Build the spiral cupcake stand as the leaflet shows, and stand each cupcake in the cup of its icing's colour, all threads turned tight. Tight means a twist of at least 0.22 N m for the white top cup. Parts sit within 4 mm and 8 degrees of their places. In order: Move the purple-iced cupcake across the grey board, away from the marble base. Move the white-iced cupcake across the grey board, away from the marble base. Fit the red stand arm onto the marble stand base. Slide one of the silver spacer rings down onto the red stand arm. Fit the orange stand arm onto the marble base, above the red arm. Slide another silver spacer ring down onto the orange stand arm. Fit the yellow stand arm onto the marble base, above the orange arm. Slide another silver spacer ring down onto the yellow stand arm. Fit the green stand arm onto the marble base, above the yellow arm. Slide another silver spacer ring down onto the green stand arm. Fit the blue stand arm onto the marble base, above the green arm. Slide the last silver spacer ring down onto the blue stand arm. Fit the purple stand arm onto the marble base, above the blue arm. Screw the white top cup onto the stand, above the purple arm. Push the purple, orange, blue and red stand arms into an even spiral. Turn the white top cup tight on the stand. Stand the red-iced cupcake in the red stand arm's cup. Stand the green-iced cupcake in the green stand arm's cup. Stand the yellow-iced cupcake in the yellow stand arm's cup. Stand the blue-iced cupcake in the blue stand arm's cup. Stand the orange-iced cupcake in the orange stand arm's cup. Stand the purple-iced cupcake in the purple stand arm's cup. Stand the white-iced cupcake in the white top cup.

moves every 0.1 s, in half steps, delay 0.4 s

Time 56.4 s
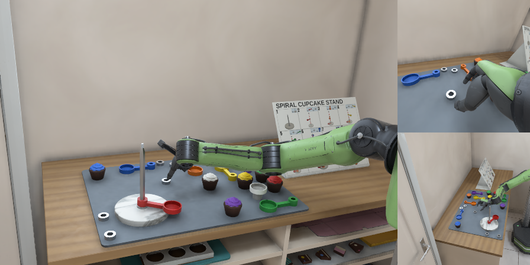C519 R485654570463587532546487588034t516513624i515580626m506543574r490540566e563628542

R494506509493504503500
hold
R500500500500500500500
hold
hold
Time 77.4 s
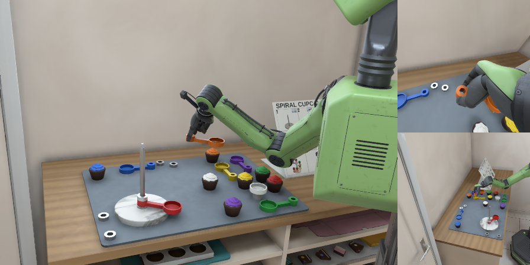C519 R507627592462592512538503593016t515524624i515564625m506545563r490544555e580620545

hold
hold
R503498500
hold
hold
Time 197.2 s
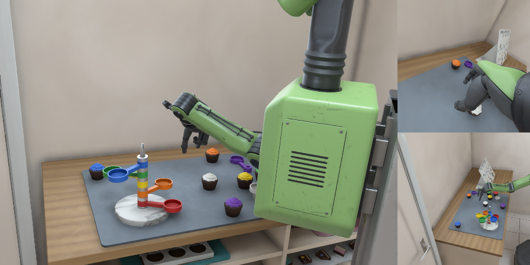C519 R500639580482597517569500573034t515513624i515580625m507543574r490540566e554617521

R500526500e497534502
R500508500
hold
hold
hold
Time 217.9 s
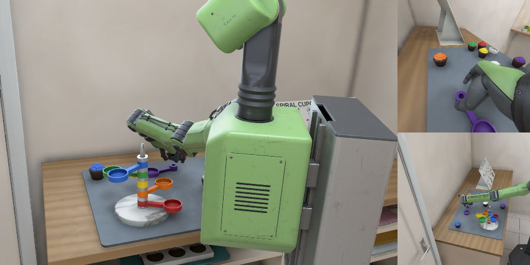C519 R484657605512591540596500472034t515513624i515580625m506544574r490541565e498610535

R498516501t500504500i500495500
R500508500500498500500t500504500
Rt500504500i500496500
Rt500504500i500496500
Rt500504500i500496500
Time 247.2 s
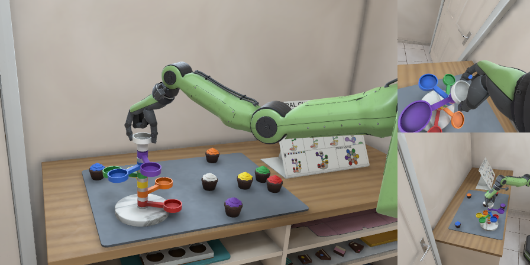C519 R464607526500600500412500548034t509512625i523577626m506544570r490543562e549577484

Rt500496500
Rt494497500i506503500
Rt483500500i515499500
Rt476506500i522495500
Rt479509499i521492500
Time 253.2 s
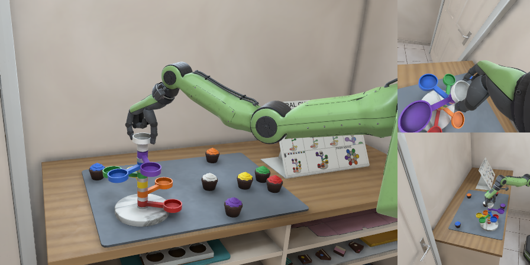C519 R464607526500600500412500548035t517511625i515578625m506544570r490543562e549577484

Rt486500500i514501500
Rt478505500i522496500
Rt478508499i522492500
Rt487510499i513490500
Rt499514500i501487499
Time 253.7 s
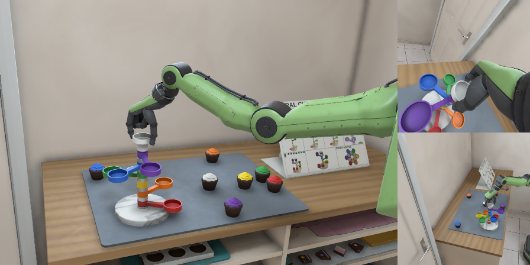C519 R463607526500600500412500548042t514508625i518583625m506544570r490543562e549577484

Rt508518501i493484498
Rt510519501i491484497
Rt513513502i491488498
Rt514512501i490488498
Rt515512500i489489497
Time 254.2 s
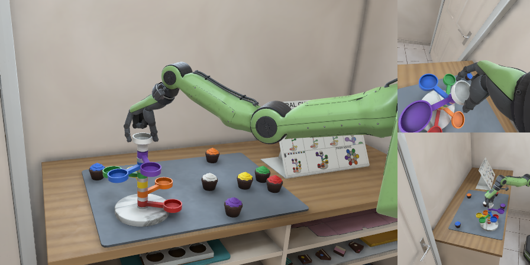C519 R464607526500600500412500548026t494517624i538571625m506544570r490543562e549577484

Rt516513499i489488497
Rt516514498i488488497
Rt517515498i489488497
Rt516517497i490486497
Rt513518497i492485497
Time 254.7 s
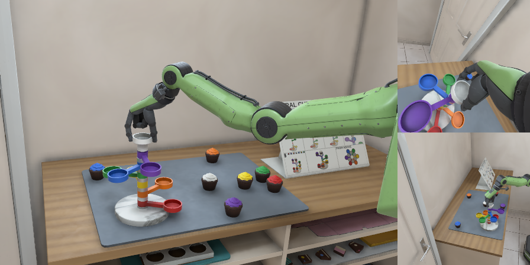C519 R464607526500600500412500548030t502514625i530574626m506544570r490543562e549577484

Rt510519497
Rt503499500i497503500
Rt500496500i499506500
Rt497496500i501505500
Rt489498500i510502500
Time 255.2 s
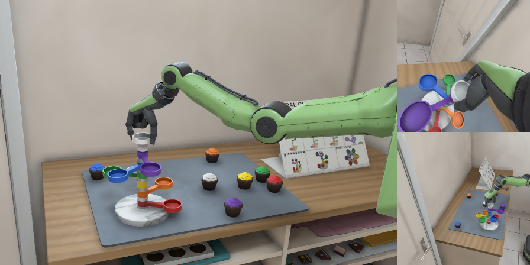C519 R464607526500600500412500548035t518511625i515578625m506544570r490543562e549577484

Rt480502500i519497500
Rt476507499i523493500
Rt483510499i517491500
Rt494512500i505489500
Rt505516501i495485498
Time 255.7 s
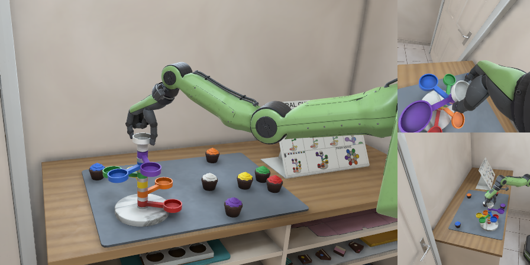C519 R463607526500600500412500548041t513508625i519583625m506544570r490543562e549577484

Rt510519501i491484497
Rt513514502i492487498
Rt514513501i492488497
Rt515512500i490488497
Rt515513499i489488497
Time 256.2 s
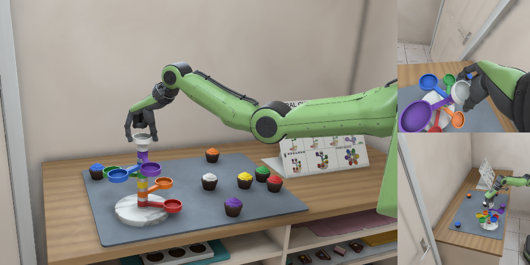C519 R464607526500600500412500548026t494517625i537571625m506544570r490543562e549577484

Rt516513498i488488497
Rt516515498i488488497
Rt516516498i489487497
Rt514518497i491485497
Rt511519497
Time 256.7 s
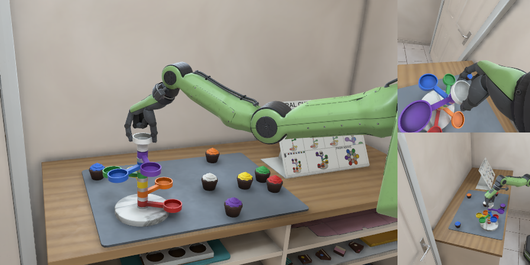C519 R464607526500600500412500548030t502514625i530574626m506544570r490543562e549577484

Rt505500500i496502500
Rt502497500i498505500
Rt500496500i499505500
Rt494497500i506503500
Rt484500500i516499500
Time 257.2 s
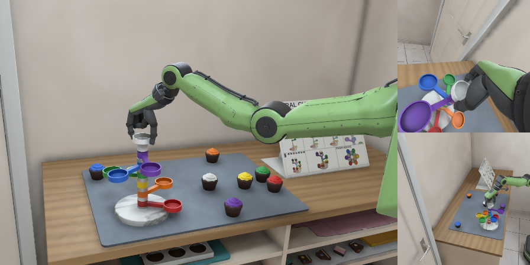C519 R464607526500600500412500548035t518512625i514578625m506544570r490543562e549577484

Rt477506500i523495500
Rt479509499i521492500
Rt489511499i510490500
Rt501515500i498486499
Rt509518501i492483497
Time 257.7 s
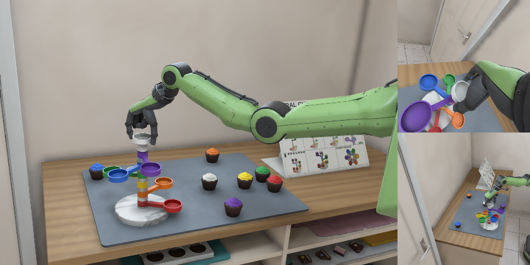C519 R463607526500600500412500548041t509508625i524582626m506544570r490543562e549577484

Rt513514502i491487498
Rt513513501
Rt514512501i490488498
Rt514513500i490488497
Rt515513499i488488497
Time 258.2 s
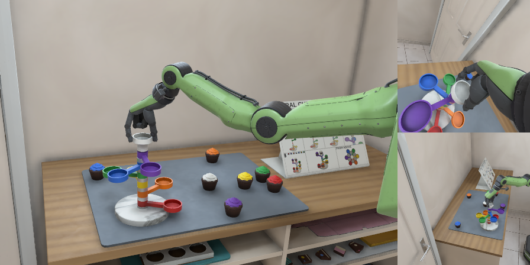C519 R464607526500600500412500548025t494518625i537571625m506544570r490543562e549577484

Rt516514498i488488496
Rt517516498i489487497
Rt515517497i490486497
Rt513518497
Rt506501500i494501500
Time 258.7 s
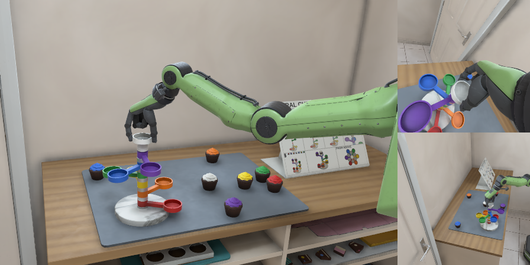C519 R463607526500600500412500548032t504513625i528575626m506544570r490543562e549577484

Rt503498500i498503500
Rt501496500i499505500
Rt497497500i503504500
Rt488499500i512501500
Rt478504500i520496500
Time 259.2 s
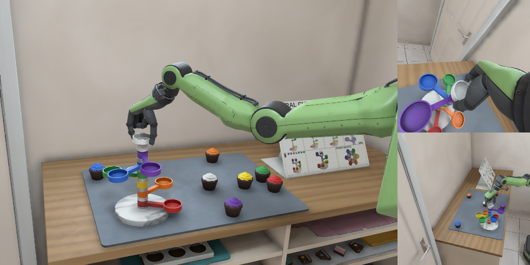C519 R464607526500600500412500548037t519511625i513579626m506544570r490543562e549577484

Rt477508499i522492500
Rt485510499i515491500
Rt497513500i503488499
Rt507517501i494485498
Rt510519501i491484497
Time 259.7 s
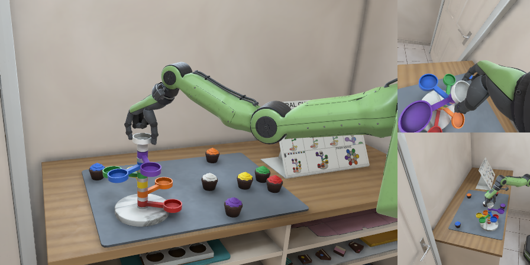C519 R463607526500600500412500548039t503509626i529581626m506544570r490543562e549577484

Rt513514502i492487498
Rt514512501i491488498
Rt515512500i489488497
Rt515513499i488488497
Rt516514498i488488496
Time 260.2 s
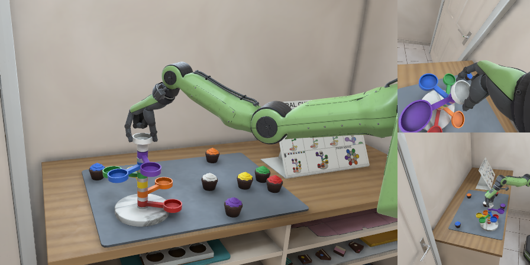C519 R464607526500600500412500548025t495518625i537572625m506544570r490543562e549577484

Rt516515498i488487497
Rt516517497i490486497
Rt514518497i492485497
hold
Rt504500500i496502500
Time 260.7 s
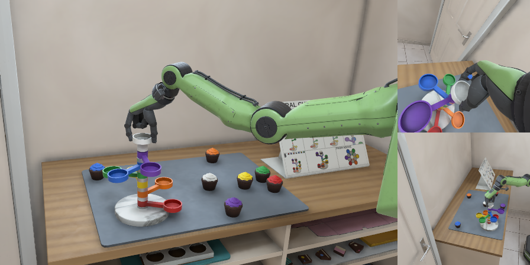C519 R463607526500600500412500548033t506513625i526576626m506544570r490543562e549577484

Rt501497500i498505501
Rt499496500i500505500
Rt492498500i508503500
Rt482501500i518499500
Rt476507499i523494500
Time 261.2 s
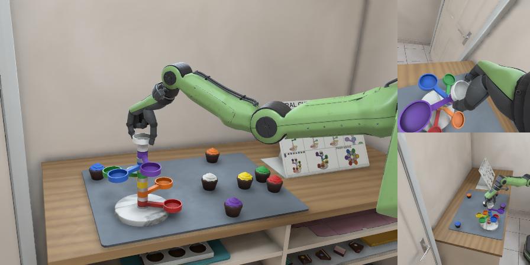C519 R464607526500600500412500548037t519510625i513579625m506544570r490543562e549577484

Rt480509499i518491500
Rt492511500i508489500
Rt503515501i497486499
Rt510518501i492483497
Rt513514502i491487497
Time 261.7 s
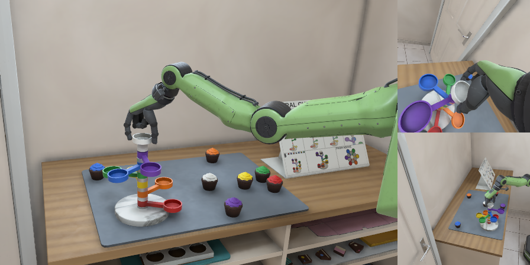C519 R463607526500600500412500548034t496513624i536578626m506544570r490543562e549577484

Rt513513501
Rt514512500i490488497
Rt515513500i490488497
Rt516513499i488489497
Rt517514498i488488497
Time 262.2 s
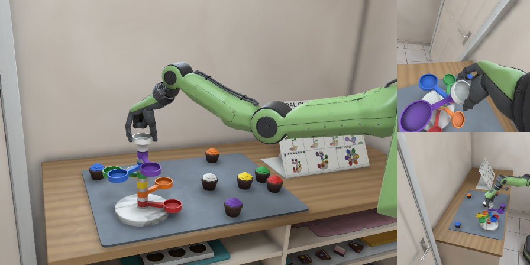C519 R464607526500600500412500548026t496517625i536572626m506544570r490543562e549577484

Rt516516498i488487497
Rt515517497i491485497
Rt513519497i494484497
Rt506501500i496501500
Rt503498500i498504500
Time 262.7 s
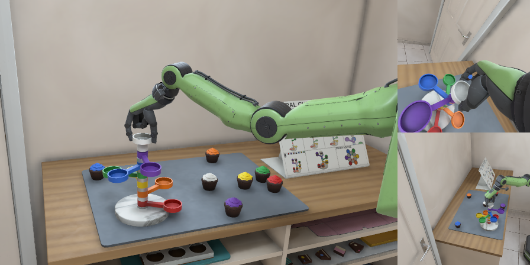C519 R463607526500600500412500548035t510512625i522577626m506544570r490543562e549577484

Rt501496500i499505500
Rt495497500i504503500
Rt485500500i513501500
Rt477505500i521495500
Rt478509499i522492500
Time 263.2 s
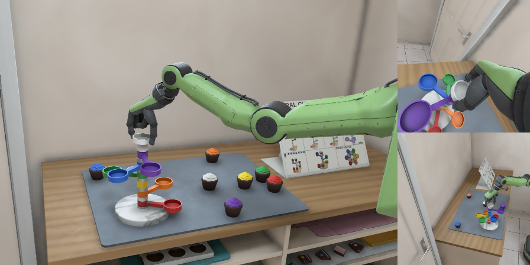C519 R464607526500600500412500548038t519510625i514581625m506544570r490543562e549577484

Rt487510499i513490500
Rt499514500i501488499
Rt508517501i493484498
Rt510519501i491484497
Rt513513501i491487497
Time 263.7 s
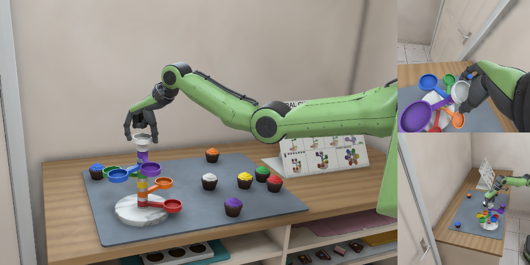C519 R463607526500600500412500548034t495513625i537578626m506544570r490543562e549577484

Rt514512501i490488497
Rt515512500i489488497
Rt516513499i489488497
Rt516514498i488488497
Rt517515498i489487497
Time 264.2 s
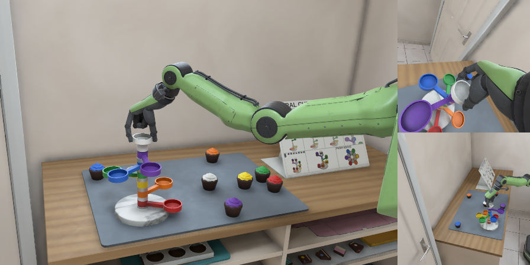C519 R464607526500600500412500548026t496518625i536572625m506544570r490543562e549577484

Rt515517498i489486497
Rt513518497i492485497
Rt510519497
Rt503499499i497503500
Rt501496500i499505500
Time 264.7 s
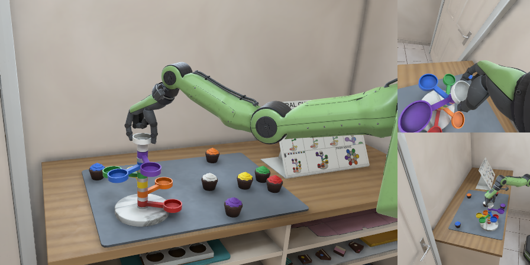C519 R463607526500600500412500548035t511511625i522577626m506544570r490543562e549577484

Rt496496500i501505500
Rt489498500i510503500
Rt480503500i519498500
Rt477508499i523493500
Rt482510499i517491500
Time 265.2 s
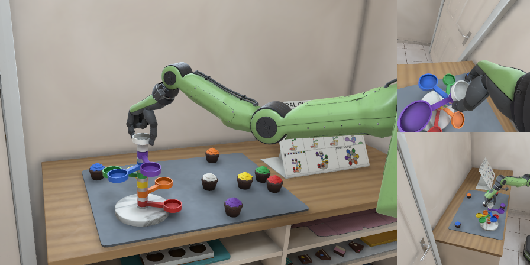C519 R464607526500600500412500548039t520509625i513581625m506544570r490543562e549577484

Rt494512500i506489500
Rt505516501i496485498
Rt510518501i491483497
Rt513514502i491487498
Rt514512501i491488498
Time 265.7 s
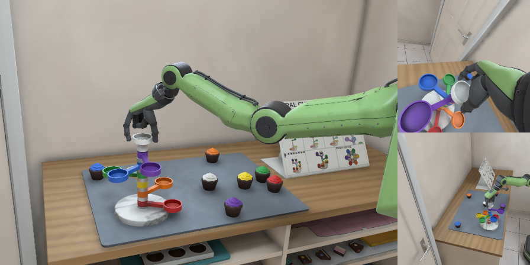C519 R463607526500600500412500548031t493515624i538576625m506544570r490543562e549577484

Rt515512500i490489497
Rt515513499i489488497
Rt516514498i488488496
Rt516515498i488488497
Rt516517498i489487497
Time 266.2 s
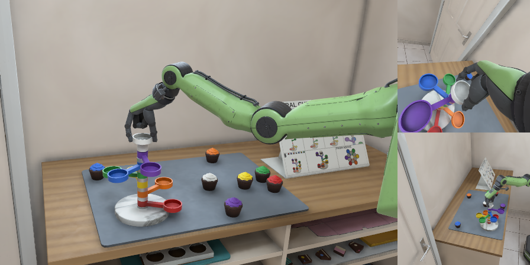C519 R464607526500600500412500548027t498516625i535572626m506544570r490543562e549577484

Rt514518497i491485497
Rt511519497
Rt504500499i496502500
Rt501497500i498505501
Rt500496500i499505500
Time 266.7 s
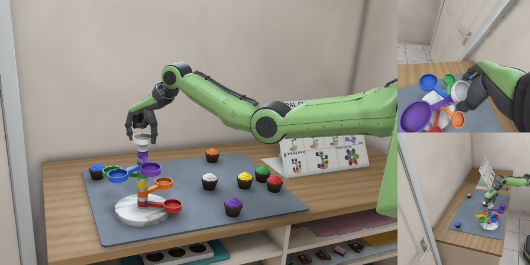C519 R464607526500600500412500548035t513511625i519578625m506544570r490543562e549577484

Rt493498500i505503500
Rt483501500i515499500
Rt476506500i522495500
Rt479509499i521492500
Rt490511499i511490499
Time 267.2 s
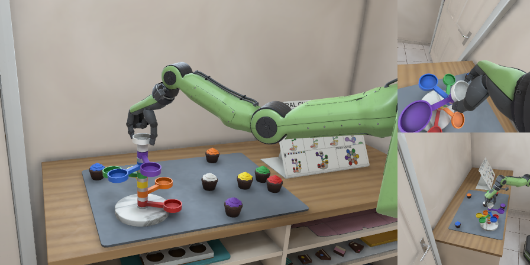C519 R463607526500600500412500548041t518508625i514583625m506544570r490543562e549577484

Rt502515501i499487499
Rt509518501i492484497
Rt513514502i491487498
hold
Rt513513502
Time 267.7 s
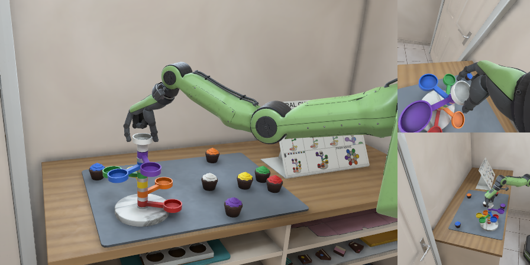C519 R464607526500600500412500548028t493516624i539574625m506544570r490543562e549577484

Rt512513500i491488497
Rt513514499i491488497
Rt513514499i490488497
Rt513515499i491488497
Rt512516498i492488497
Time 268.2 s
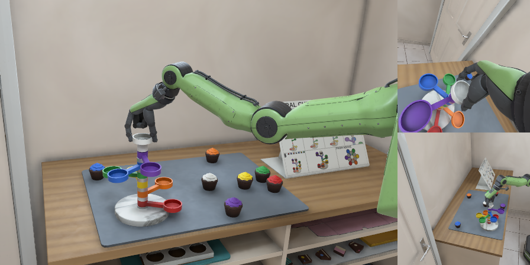C519 R464607526500600500412500548028t499516626i535572626m506544570r490543562e549577484

Rt511517498i493487497
Rt505518498i496486497
Rt502511499i498492499
Rt499501500i501502500
Rt498497500i501506500
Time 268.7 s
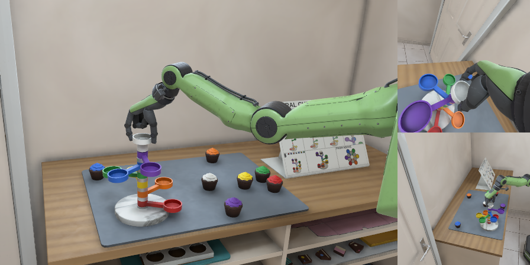C519 R464607526500600500412500548034t508512625i525576625m506544570r490543562e549577484

Rt500497500i500505500
Rt503497500i496504500
Rt507498500i493502500
Rt508499500i492501500
Rt499500500i501500500
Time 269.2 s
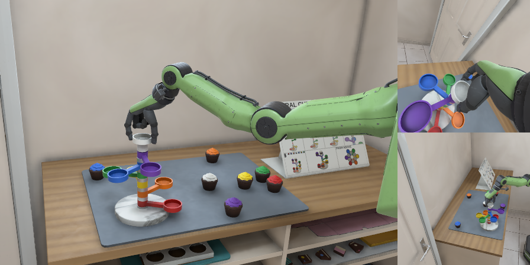C519 R463607526500600500412500548039t507509625i524582625m506544570r490543562e549577484

Rt500501499i498501500m500499503r500499502
Rt501501499i498501500m500499505r500498504
Rt503497500i496499500r500498504
Rt502504500i498495500
hold
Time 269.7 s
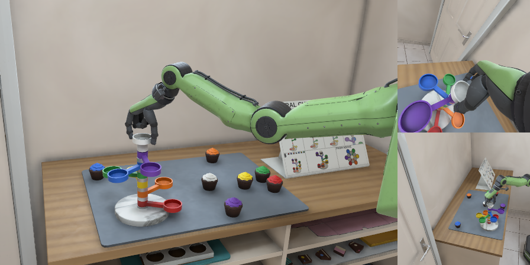C519 R464607526500600500412500548041t512508625i519584626m506544570r490542562e549577484

Rt500503500i500495500
Rt500498500i500495500
Rt500501500i500498500
Rt500507499i501493499m500500498r500500499
Rt501514499i502488498m500500497r500500497
